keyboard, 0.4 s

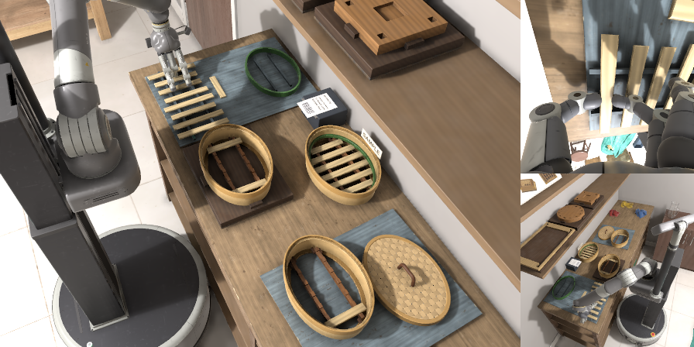R -334 1291 1472, 7 98 -16, 42 -17 -89, 15, tips 0 -21 157, 30 108 169, 0 17 160, -30 115 165. Base. Camera 2134, 0 79 61, 100 0 0

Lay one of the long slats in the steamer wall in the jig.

> d20 r30 s36 x14
